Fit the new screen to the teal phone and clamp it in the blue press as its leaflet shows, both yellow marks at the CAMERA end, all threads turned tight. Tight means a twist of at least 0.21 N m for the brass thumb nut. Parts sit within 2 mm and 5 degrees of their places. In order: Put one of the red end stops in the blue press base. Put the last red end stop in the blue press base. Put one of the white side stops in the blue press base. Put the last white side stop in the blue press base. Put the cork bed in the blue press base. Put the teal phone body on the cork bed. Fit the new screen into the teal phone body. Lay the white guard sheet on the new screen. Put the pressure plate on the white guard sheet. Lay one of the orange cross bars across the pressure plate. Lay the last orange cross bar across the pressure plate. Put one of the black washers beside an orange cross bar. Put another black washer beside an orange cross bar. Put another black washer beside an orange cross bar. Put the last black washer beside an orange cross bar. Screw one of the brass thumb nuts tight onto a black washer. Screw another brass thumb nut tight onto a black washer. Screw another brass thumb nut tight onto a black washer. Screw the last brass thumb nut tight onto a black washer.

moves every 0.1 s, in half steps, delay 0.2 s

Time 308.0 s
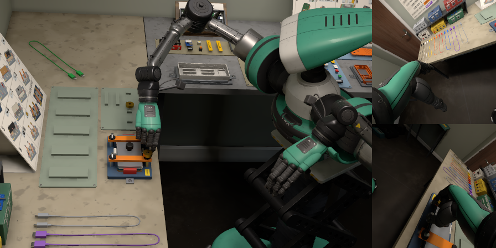C536 R509799634501600500515500401018t515522624i515567625m507543574r490540566l479539560e536731731 L593751546500600500588500547096t515512623i521394624m504394625r487393622l472396602e683751542

R438502503
R460504536
R491500554i500498500
R529496548i500497500
R556498527
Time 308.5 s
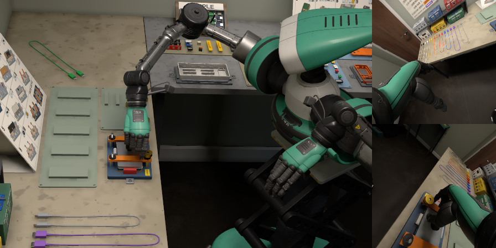C536 R499800630502600500516500401021t515522624i515574626m507543574r490540566l479539560e533734725 L593752545500600501588500547096t515512623i521394624m504394625r487393622l472396602e683751542

R559500492i501498500
R544502462
R507500446i500502500
R471500448i499504500
R446500473i499504500
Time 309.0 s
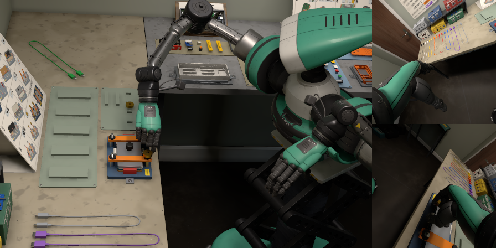C536 R509799634501600500515500401018t515522624i516568625m507543574r490540566l479539560e536732732 L593751546500600500588500547096t515512623i521394624m504394625r487393622l472396602e683751542

R438500503
R460502538
R492500556i500498500
R529498550
R554498527e522486543
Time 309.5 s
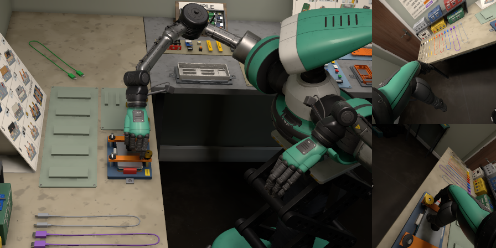C536 R500800628502600500516500401021t515522624i515573625m507543574r490540566l479539560e532734725 L593752545500600501588500547096t515512623i521394624m504394625r487393622l472396602e683751542

R559500490i501499500
R546502459
R508502442
R475500439i500505501
R473498460
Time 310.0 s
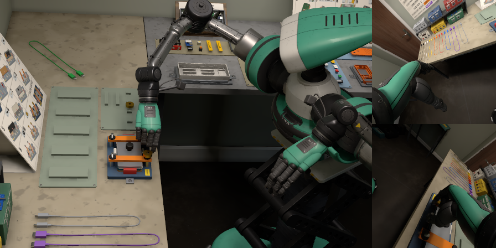C536 R509800634501600500515500401018t515522624i516567625m507543574r490540566l479539560e536731731 L593751546500600500588500547096t515512623i521394624m504394625r487393622l472396602e683750542

R485498484i499502500
Ri499500500
hold
Ri500499500
hold
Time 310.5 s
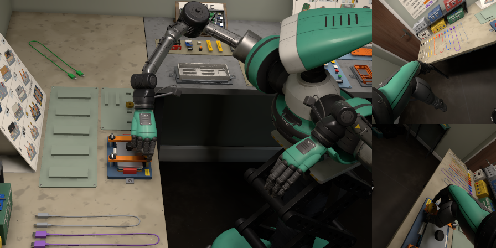C536 R506800625501600500516500401020t515522624i515572626m507543574r490540566l479539560e533731723 L593751545500600500588500547096t515512623i521394624m504394625r487393622l472396602e683751542

R485500507
R463500519
R460500536
R479500552
R511500553
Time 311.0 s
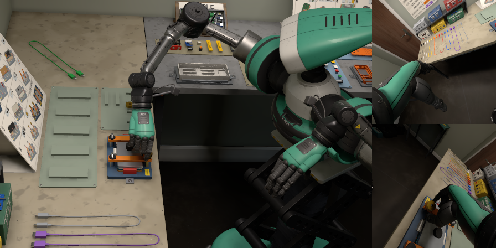C536 R503800626501600500516500401020t515522624i515572626m507543574r490540566l479539560e532732723 L593751545500600501588500547096t515512623i521394624m504394625r487393622l472396602e683751542

R541500539
R559500510
R557500476
R528500452
R488502443i500503500
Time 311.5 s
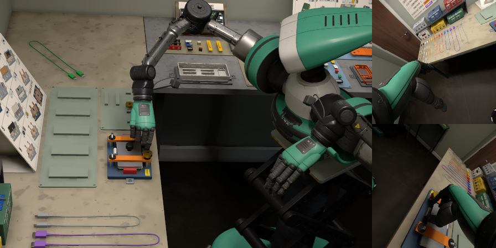C536 R505800637501600500515500401018t515522624i515568625m507543574r490540566l479539560e536733733 L593751546500600500588500547096t515512623i521394624m504394625r487393622l472396602e683751542

R456500459
R439500486i498505500
R449502521
R476502551i499499500
R512498555i500498500
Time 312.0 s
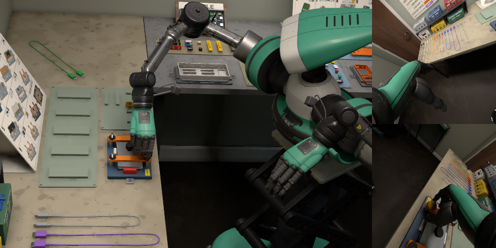C536 R503800627501600500516500401021t515522624i515574625m507543574r490540566l479539560e532733723 L593752545500600501588500547096t515512623i521394624m504394625r487393622l472396602e684751542

R543498539
R558500508
R556502474
R528500450
R491500437i500505501
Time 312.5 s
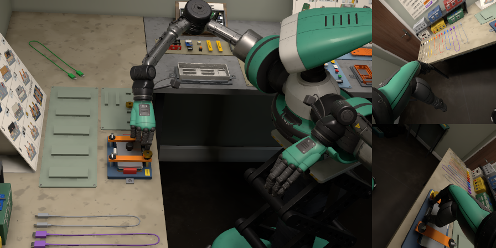C536 R504800637501600500515499401019t515522624i515569625m507543574r490540566l479539560e536734733 L593751545500600500588500547096t515512623i521394624m504394625r487393622l472396602e683750542

R472498446i500505501
R477498472i499505501
R493500493i499501500
Ri499499500
hold
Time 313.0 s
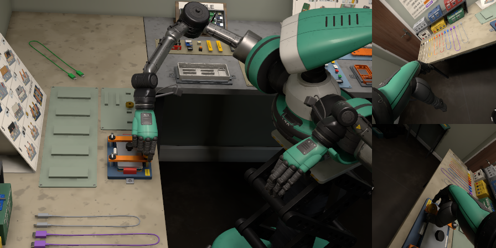C536 R506799625501600500516500401020t515522624i516572626m507543574r490540566l479539560e533732723 L593752545500600501588500547096t515512623i521394624m504394625r487393622l472396602e684751542

hold
R500500512
R498500523
R486498527
R476500523i501497499
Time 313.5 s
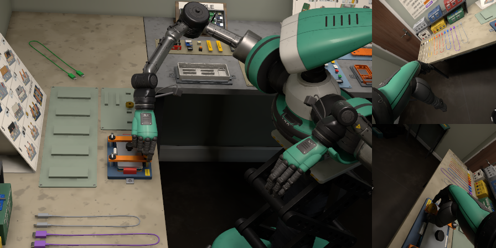C536 R506800626501600500516500401020t515522624i515572626m507543574r490540566l479539560e533732724 L593752545500600501588500547096t515512623i521394624m504394625r487393622l472396602e684751542

R465502520i501492499
R465502510i501488498
R482500467i501486498
R505498424i501490499
R530498438i500500501
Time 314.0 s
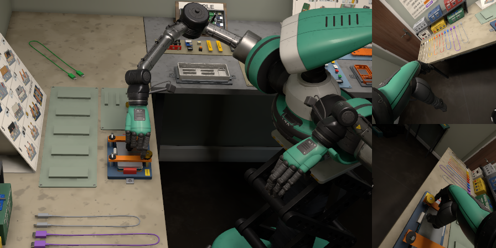C536 R500800630501600500516500401022t515522624i515575626m507543574r490540566l479539560e533734726 L593752545500600501588500547096t515512623i521394624m504394625r487393622l472396602e684751542

R543498478i500503501
R543498505i500504500
R545500502e510478508
R545498492t511507500e508478501
R541498491t512512500e507486507
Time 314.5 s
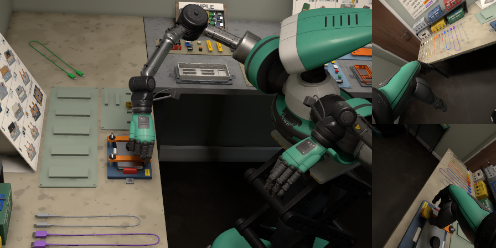C536 R505800621501600500516500401025t507516624i516570625m507543574r490540566l479539560e532732719 L593752545500600501588500547096t515512623i521394624m504394625r487393622l472396602e683751542

R520500531t509515499
R495502576t502508499
R473500564t498500500
R459500521t496497501
R457500497
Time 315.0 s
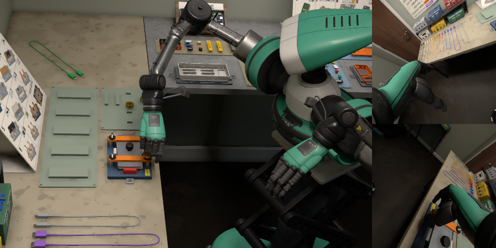C536 R511800627501600501516500401017t519526624i516571625m507543574r490540566l479539560e534730727 L593752544500600501588500547096t515512623i521394624m504394625r487393622l472396602e683751542

R453500498t498498500i498497500
R451502509i497492500
R459502509i498487500
R480500469i500486499
R507498424i500492499
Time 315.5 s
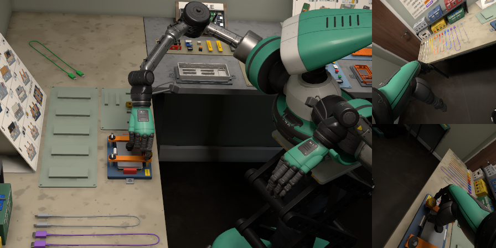C536 R502800629501600500516500401024t515523624i515581626m507543574r490540566l479539560e533733726 L593752544500600501588500547096t515512623i521394624m504394625r487393622l472396602e683751542

R529498436i500500499
R541500479i500503500
R543498505i500504500
R545498502t506502500
R546498494t513504501
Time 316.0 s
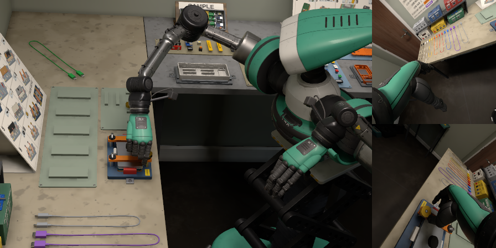C536 R503800620501600501516500401020t512521624i515568625m507543574r490540566l479539560e532732718 L593752545500600501588500547096t515512623i521394624m504394625r487393622l472396602e683751542

R546498496t517507501
R535498534t520512501
R515498571t523519500
R478498559t505507499
R460500517t497499500
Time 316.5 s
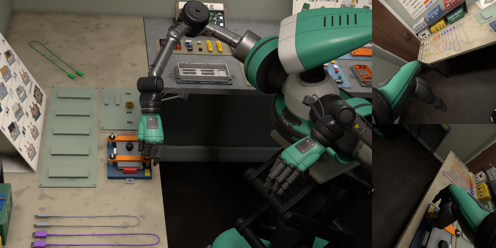C536 R512800623501600501516500401024t515518625i515571625m507544574r490540566l479539560e533730723 L593752545500600501588500547096t515512623i521394624m504394625r487393622l472396602e683751542

R466502480t494496501
R476500466
R481500473i497504501
R483500487i497506501
R496502499i499501500
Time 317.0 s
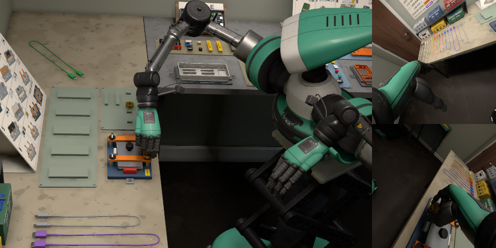C536 R508800627502600501517500401018t516523624i517567625m507544574r490540566l479539560e533732724 L594751545500600500588500547096t515512623i521394624m504394625r487393622l472396602e683751542

hold
Ri500499500
hold
R500500500
hold
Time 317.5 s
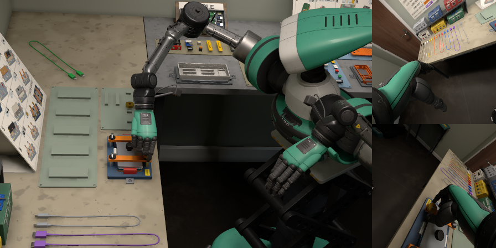C536 R506800625501600500516500401021t515522625i515572625m507544574r490540566l479539560e533732723 L593751545500600500588500547096t515512623i521394624m504394625r487393622l472396602e683751542

hold
hold
hold
hold
hold
hold
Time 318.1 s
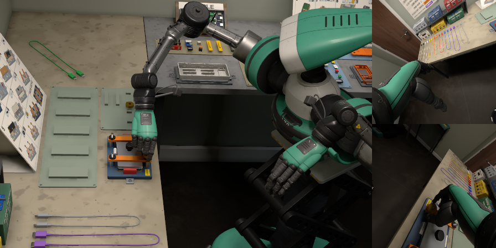C536 R506800625501600500516500401021t515522625i515572626m507544574r490540566l479539560e533732723 L593751545500600500588500547096t515512623i521394624m504394625r487393622l472396602e683751542

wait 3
Rt499506500i500494500
Rt500511500i501489500
Rt500510498i501491498m500500499r500500499l500500499
Rt502520493i503480493m500500497r500500497l500500498
R500500500500502500500t503532487i505469486l501500497
Rt503533486i506467485m500500497r500500497
R500498500500504500500t503533486m500500497r500500497l501501497
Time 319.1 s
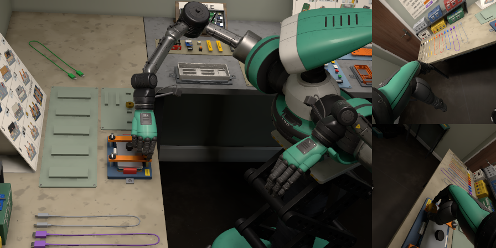C536 R506800625501600500516500401012t515528624i515566625m507544573r490540565l479539559e533732723 L593751545500600501588500547096t515512623i521394624m504394625r487393622l472396602e683751542

R502498500500506500500m500500497
R502498500500514500500m500500497r500500497l500500498e506484501
R500496500498520500500m500500497r500500497l500500498
R500496500498526500500
R500496500500532500500m500500497r500501498l500501498
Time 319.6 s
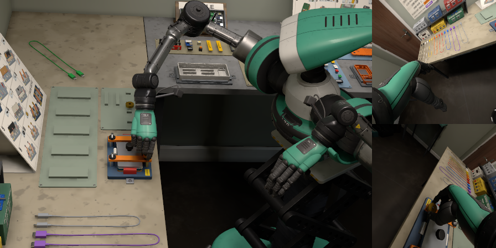C536 R506800625502600500509500400010t515529624i516565625m507544568r490540560l479540555e533730723 L593751545500600500588500547096t515512623i521394624m504394625r487393622l472396602e683751542

R500496500500534502500
R500496498500534502500t508532486m500501498l500501498e514470498
R500496498500534500500t510533486m500501498r499501499
R498494498500534500500e513472492
R500494500500534500500e514468487
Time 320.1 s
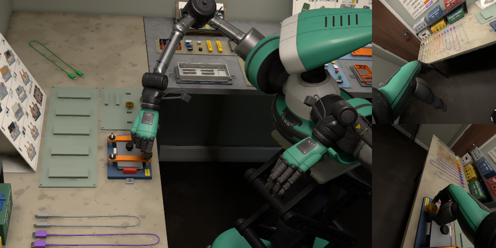C536 R506800625501600500482500402010t510529624i517565625m507544564r490541557l479541552e537723723 L593751545500600501588500547096t515512623i521394624m504394625r487393622l472396602e683751542

R500494500500532500500t513533486i504470486r500501499l500501500e516468487
R500494500500526500500
R500494500500518500500t516533486i504471487r500501499e508484490
R500494500500514500500
R500494502500512500500e505490495
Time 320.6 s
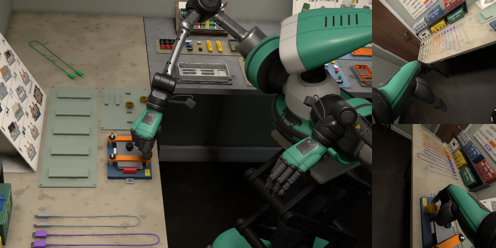C536 R506800625501600500456501410010t508529623i517564625m507545563r490542556l478542551e540716720 L593752545500600501588500547096t515512623i521394624m504394625r487393622l472396602e683751542

R500494502500512500500t516533486i505472488
R500494502500514500500t516532487i505473489e505490495
R502498500500496500500e498502502
Re497506505
R502498502500496500500
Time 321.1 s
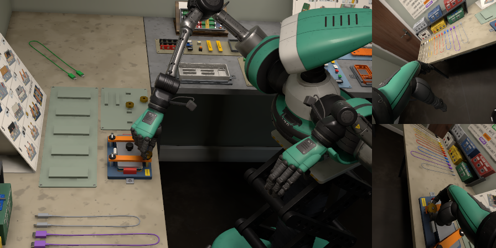C536 R506800625501600500447501415011t509529624i516564625m507545563r490543556l478542551e541714719 L593752545500600501588500547096t515512623i521394624m504394625r487393622l472396602e683751542

Rt516532487i505473489
R502498500
Rt511520494i503483495
Rt502504499i501497499
Rt499499500i500501500
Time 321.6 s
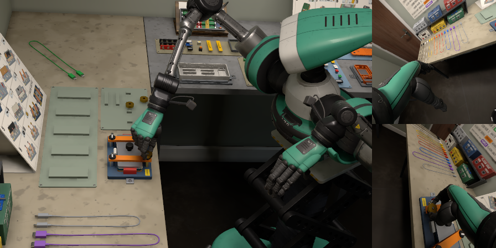C536 R506800625501600500451501413011t511528624i515564625m507545563r490543556l478542551e541715720 L593752545500600501588500547096t515512623i521394624m504394625r487393622l472396602e683751542

Rt500499500i500501500
Rt501499500i500502500
Rt501498500i500502500
Rt503493500i500506500m500499503r500499502l500499502
Rt504494500m500499507r500499504
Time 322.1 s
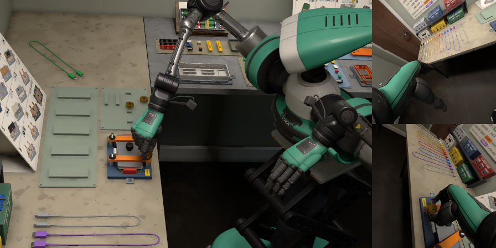C536 R506800625501600500451501413015t510526624i515567625m507545563r490543556l478542551e541715719 L593751545500600501588500547096t515512623i521394624m504394625r487393622l472396602e683751542

Rt503497500i499503500m500498507r500497505l501498505
Rt502501500m500500506r500499506l500499503
Ri500499500m499500505r500500504l501498504
Rr500501503l501499503
Rm500500502r500500502l501499503
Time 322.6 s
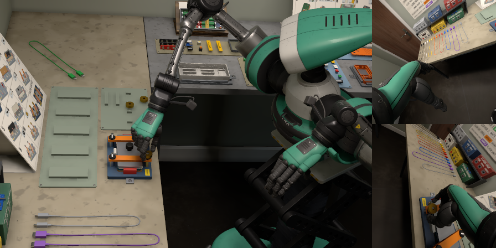C536 R506800625501600500450501413022t514521624i515572625m507543570r490540561l478540555e541714719 L593751545500600501588500547096t515512623i521394624m504394625r487393622l472396602e683751542

Rr500500502
hold
R500490502t501499500i500501500r500500501l500500501e500504510
R501470506e497516531
R500456524500498500500e500526557
R497460562500496500500e511532583
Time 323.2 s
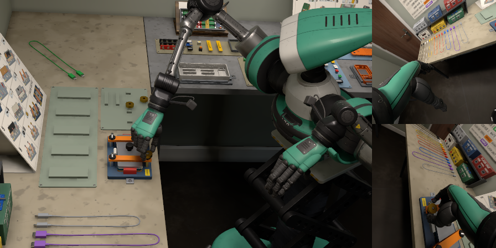C536 R506800625501600500450501413021t515521624i515572625m507543574r490541566l479539559e541715720 L593752545500600501588500547096t515512623i521394624m504394625r487393622l472396602e683751542

R494474594500494500500m500500501
R493490611500492500500
R494498613502492500500
R493502611502492500500
R493502611502490500500
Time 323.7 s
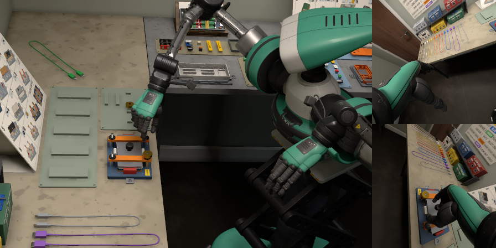C536 R504791642500600499454500411022t515521624i515573625m507543574r490541566l479539560e544724741 L593751545500600501588500547096t515512623i521394624m504394625r487393622l472396602e684750542

R493502611502488498500
R493502611502488498500
R493502611502488500500
R493504611502488500500
R491502611502490500500
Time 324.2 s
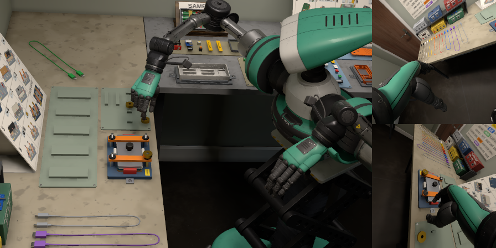C536 R501791671500600499462500408022t515521624i515573625m507543574r490541566l479539560e556747764 L593751545500600501588500547096t515512623i521394624m504394625r487393622l472396602e684750542

R491504611504490499500
R491504611504490499500e533558504
R491510609504490499500
R491522601504492499500
R495532584504494499500
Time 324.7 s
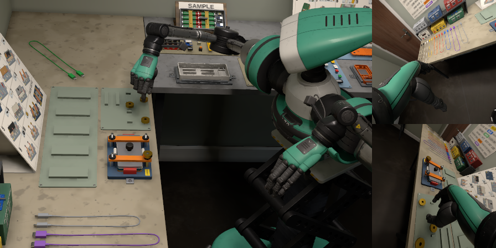C536 R499792700499600499470499405022t515521624i515573625m507543574r490541566l479539560e567774769 L593751545500600501588500547096t515512623i521394624m504394625r487393622l472396602e684750542

R494542560502494500500
R496546537
R499540518
R501528508502498500500
R500514502
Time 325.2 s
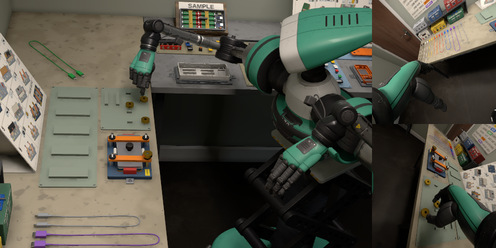C536 R497800719499600500476500403022t515521624i515573625m507543574r490541566l479539560e573782768 L593751545500600501588500547096t515512623i521394624m504394625r487393622l472396602e684750542

hold
hold
hold
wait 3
R500514500
R498526500502498498500
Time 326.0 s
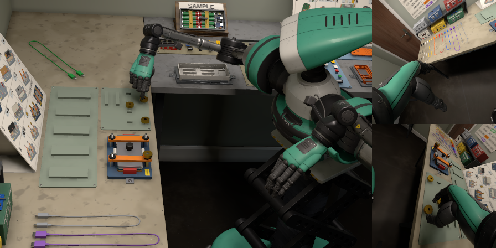C536 R497804720499600501477500403022t515521624i515573625m507543574r490541566l479539560e574783768 L593751545500600500588500547096t515512623i521394624m504394625r487393622l472396602e684750542

R498530500
R500522498500498500500
R502512500
hold
R500500500
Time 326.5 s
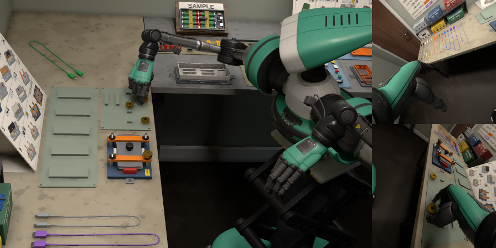C536 R497810719500600501478501403022t515521624i515573625m507543574r490541566l479539560e574784768 L593751545500600500588500547096t515512623i521394624m504394625r487393622l472396602e684750542

R500500500
Rt500502500i500498500
Rt500508500i500492500
Rt500501500i500499500
Rt500506499i500495499m500500498r500500499l500501499
Rt500502500i500496500m500501500r500499500l500501500
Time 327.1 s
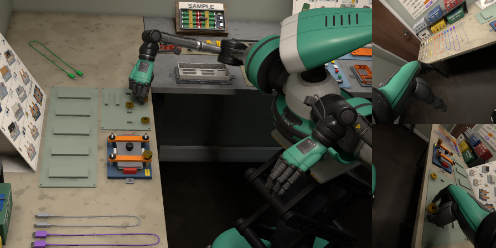C536 R497810720500600501478501403016t515525624i515569625m507543574r490541566l479539560e575784768 L593751545500600500588500547096t515512623i521394624m504394625r487393622l472396602e684750542

Rt500503500i500496500
Rt500499500i500501500r500500501
Rt500503499i500497499m500500499r500501499l501500499
Rt501508498i501492498m500500497r500500497l501500498
Rt500510498i501490498r500500497l501500497
Rm500500497r500500497
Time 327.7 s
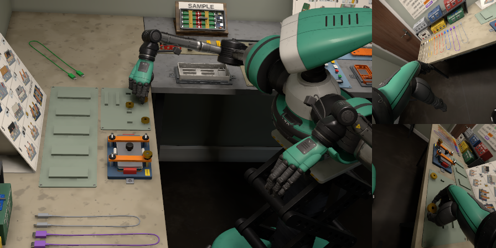C536 R497810720500600501478501403014t515527624i515567625m507544574r490540566l479540559e575784768 L593751545500600500588500547096t515512623i521394624m504394625r487393622l472396602e684750542

Rt500510498i501490498m500500497r500500497l500500498
Rt501511498m500500497r500500497l500500498
Ri501490497m500500497r500500497l500500498
Rm500500497r500500497l500501498
R500496500
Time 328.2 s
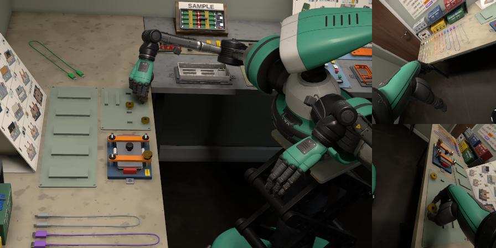C536 R497810720500600501478501403012t515528624i515566625m507544569r490540561l479540555e575784768 L593751545500600500588500547096t515512623i521394624m504394625r487393622l472396602e684750542

R500476498m500500497r500501498l500501498e493484505
R497450494500498500500
R492428479500494500500m500500497r500501498l500501498
R487420462500490500500
R481432438500488500500
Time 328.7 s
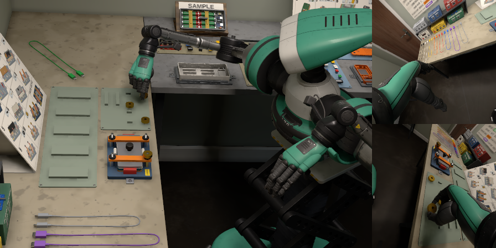C536 R497803719500600501479501402012t515528624i515566625m507544564r490541558l478541552e573782769 L593751545500600500588500547096t515512623i521394624m504394625r487393622l472396602e683751542

R474452419500488498500m500501499r499502499
R470474408500486500500
R467490406498486500500
R467496406498486500500e447366453
R467498404498486502500e441394433
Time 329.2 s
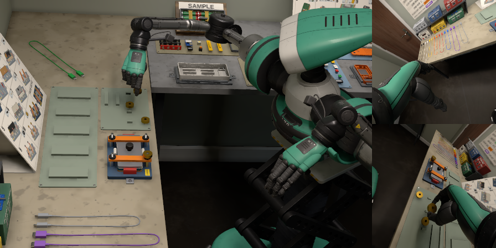C536 R492791702501600502489502401013t515528624i515566625m507545562r490542556l478542551e560759767 L593751545500600500588500547096t515512623i521394624m504394625r487393622l472396602e683751542

R466500400498486502500
R464500401498486502500
R466500400498486500500
R466500400498486502500
R469502406498488502500e451504419
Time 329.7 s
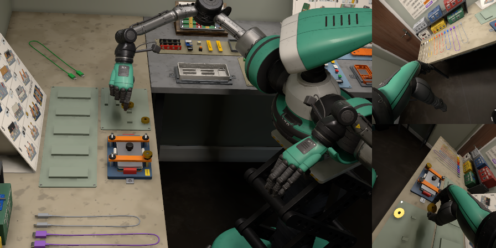C536 R483790673501600502504502400013t515528624i515566625m507545562r490543556l478542551e546733749 L593751545500600500588500547096t515512623i521394624m504394625r487393622l472396602e683751542

R473506415498490502500e462516432
R478512431498494500500e468524443
R482514444498494500500
R487518464
R494516479500498502500
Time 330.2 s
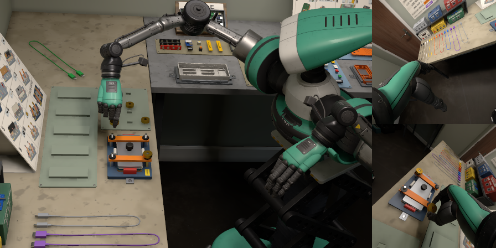C536 R477792651502600501513501401013t515528624i515566625m507545562r490543556l478542551e534733728 L593752545500600500588500547096t515512623i521394624m504394625r487393622l472396602e683751542

R499512492
hold
R500500502498500500500
hold
hold
